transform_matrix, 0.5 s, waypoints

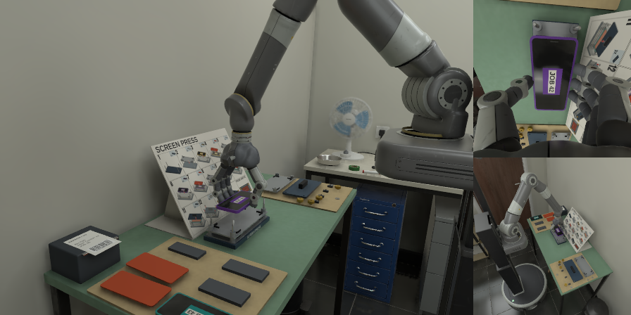R 535 109 113, 1 0 -100, 100 -1 1, 70, tips 0 -48 176, 30 46 178, 0 46 178, -30 46 178. Base. Camera 89 968 481, 46 -85 -24, -88 -48 2
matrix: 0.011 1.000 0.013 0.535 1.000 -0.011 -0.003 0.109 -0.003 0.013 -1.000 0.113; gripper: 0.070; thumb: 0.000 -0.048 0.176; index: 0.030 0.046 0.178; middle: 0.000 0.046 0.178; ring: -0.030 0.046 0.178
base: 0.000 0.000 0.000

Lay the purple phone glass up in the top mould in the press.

matrix: 0.018 1.000 0.021 0.538 1.000 -0.018 0.000 0.104 0.000 0.021 -1.000 0.108; gripper: 0.055; thumb: 0.000 -0.037 0.174; index: 0.030 0.041 0.177; middle: 0.000 0.040 0.177; ring: -0.030 0.040 0.177
